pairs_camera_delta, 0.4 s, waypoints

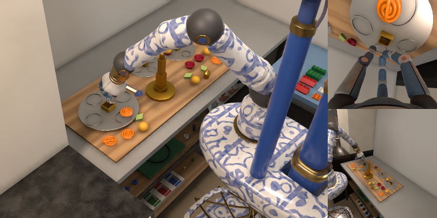R -201 -52 1578, -32 36 88, -74 48 -47, 12, tips 0 -25 157, 8 4 146, -7 4 147. Base. Camera 1188, 4 -71 -71

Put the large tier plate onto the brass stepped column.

position x=-19 y=+26 z=+8 rotation rx=-0.5 ry=-6.3 rz=-5.8 grip=-1 index index_x=+0 index_y=-1 index_z=+0 middle middle_x=+1 middle_y=+0 middle_z=-1 | base forward=+0 left=+0 turn_left=+0.0
